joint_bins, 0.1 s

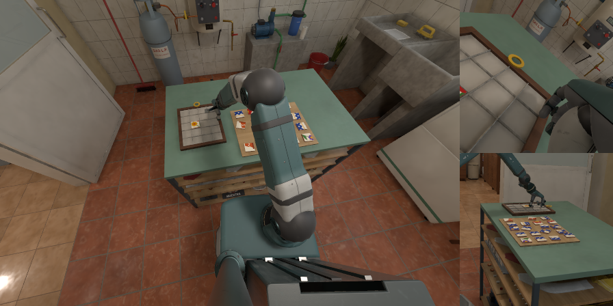R joints -20 45 93 4 7, 665 244 46, 0 8 -100, 97 25 2, 33, tips 15 14 109, 16 80 110, 6 43 74. Torso joints 608. Base. Camera 7 172 723, 50 -1 -87, -2 -100 0

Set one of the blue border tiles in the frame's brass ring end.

134 127 129 128 119 88 128 128 128 128 128 128 128 128 128 128 128 128 128
